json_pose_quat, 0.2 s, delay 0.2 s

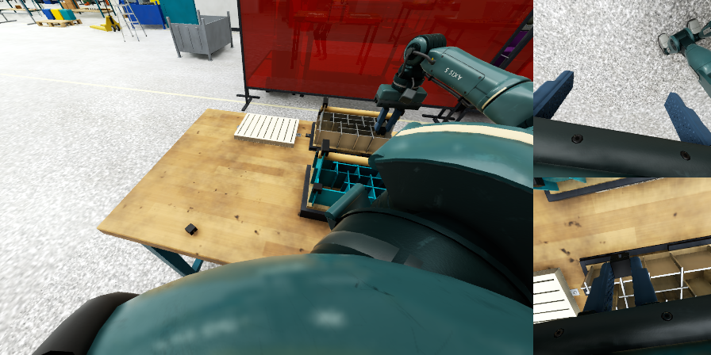R 236 -675 175, 0 0 -100, 79 62 0, 21. L 300 420 263, 0 0 -100, -63 -78 0, 110. Base. Head -41 48. Camera 89 -52 507, 51 -44 -74, -65 -76 0
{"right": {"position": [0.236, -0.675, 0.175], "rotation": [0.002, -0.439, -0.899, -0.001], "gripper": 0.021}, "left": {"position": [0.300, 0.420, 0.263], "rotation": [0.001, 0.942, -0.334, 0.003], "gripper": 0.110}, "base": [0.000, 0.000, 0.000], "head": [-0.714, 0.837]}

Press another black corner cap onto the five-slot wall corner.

{"right": {"position": [0.215, -0.762, 0.140], "rotation": [0.000, -0.451, -0.893, 0.001], "gripper": 0.000}, "head": [-0.711, 0.837]}
